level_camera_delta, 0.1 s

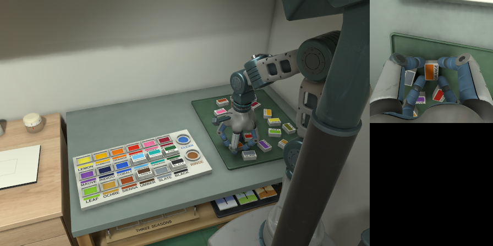R 184 747 832, 0 100 0, 32 0 95, 44, tips 0 -31 157, 31 0 157, 0 32 157, -31 0 157. Base. Camera 774, 0 62 79, 100 0 0

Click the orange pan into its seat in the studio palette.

R499484500500500500484t500511495i481500492m500482493r519500492 B500500500
